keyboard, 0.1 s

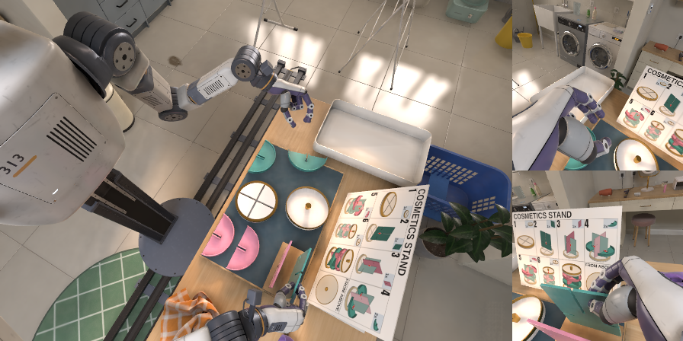R 92 727 -6, 32 71 63, 89 0 -45, 0, tips 15 39 124, 24 54 125, 6 53 125, -10 40 61, -21 40 55. L 121 610 446, 28 70 -65, -92 0 -40, 30, tips 15 -24 124, 24 -69 125, 6 -69 125, -10 -40 66, -21 -39 60. Camera 922, -1 91 42, 100 1 0

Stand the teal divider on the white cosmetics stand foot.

R> little 0 0 -1
